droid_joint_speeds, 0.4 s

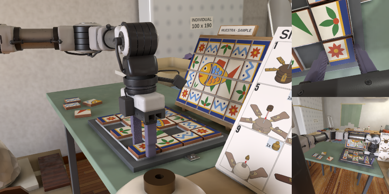R joints 17 87 89 90 -87 -91 -97, 503 -493 29, 0 -1 -100, -18 -98 1, 51. Torso joints 619. Base. Camera 181 -928 285, 59 77 -26, 79 -62 -4

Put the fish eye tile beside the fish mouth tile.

[0.00, 0.00, 0.00, 0.00, 0.00, 0.00, 0.00, 0.40, 0.000, 0.000, 0.000, 0.000]
